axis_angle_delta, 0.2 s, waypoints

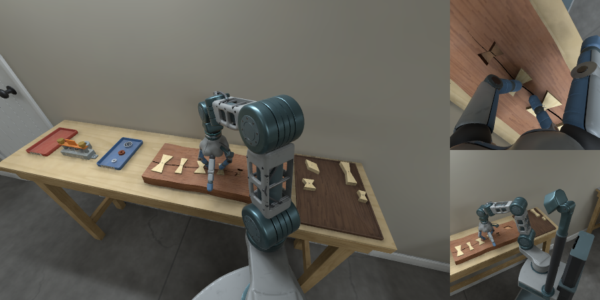R 542 3 68, 0 -2 -100, 43 90 -2, 27, tips 0 -22 156, 124 0 138, 0 25 158, -124 0 138. Base. Camera 16 136 648, 70 -23 -67, -31 -95 0

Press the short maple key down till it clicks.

position: -0.1 -0.2 -0.1; rotation: 0.96 -0.22 0.17 0.9; gripper: 2.3; thumb: 0.0 0.0 0.1; index: 0.0 0.0 0.0; middle: 0.0 -0.4 0.0; ring: 0.0 0.0 0.1
